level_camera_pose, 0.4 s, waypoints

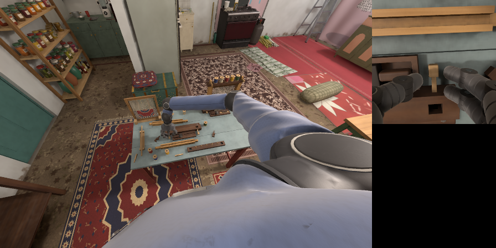R -152 950 571, -5 100 1, -99 -5 -9, 30, tips 0 -28 177, 15 23 178, -15 26 178. Base. Head -23 53. Camera 998, 0 81 59, 100 0 0
R462737393495600501401495491030t500500500i500500500m500500500 B500500500 E500500

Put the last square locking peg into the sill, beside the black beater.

R461730408496600500403496478080t500476500i500528500m500524500
